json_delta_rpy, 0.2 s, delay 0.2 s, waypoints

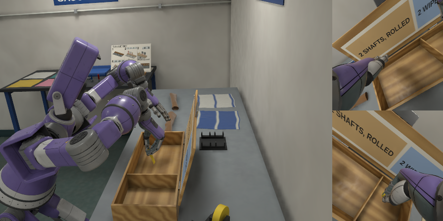R 455 -73 1062, -34 0 -94, 94 0 -34, 0, tips 16 42 125, 21 52 126, 4 45 124, -13 47 122. L 405 199 1083, -34 1 -94, -94 -1 34, 30, tips 55 -104 75, 27 -143 97, 4 -154 102, -17 -145 98. Base. Camera 640 -1097 1628, -10 93 -37, 99 8 -6

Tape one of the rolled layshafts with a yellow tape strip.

{"right": {"position": {"x": -0.4, "y": 0.2, "z": -0.3}, "rotation": {"roll": -0.3, "pitch": -0.1, "yaw": -0.1}, "thumb": {"thumb_x": 2.9, "thumb_y": 32.6, "thumb_z": -16.7}, "index": {"index_x": -1.9, "index_y": -20.8, "index_z": -10.1}, "middle": {"middle_x": 0.7, "middle_y": -7.7, "middle_z": -5.1}, "ring": {"ring_x": 0.0, "ring_y": 1.2, "ring_z": -0.1}}, "left": {"position": {"x": 0.8, "y": 0.2, "z": 0.9}, "rotation": {"roll": 0.0, "pitch": -0.3, "yaw": 0.0}, "grip": 0.32, "thumb": {"thumb_x": 0.0, "thumb_y": 0.1, "thumb_z": 0.1}, "index": {"index_x": 0.1, "index_y": 0.2, "index_z": -0.4}, "ring": {"ring_x": 0.1, "ring_y": 0.0, "ring_z": 0.0}}, "base": {"forward": -11.8, "left": 63.6, "turn_left": -0.1}}
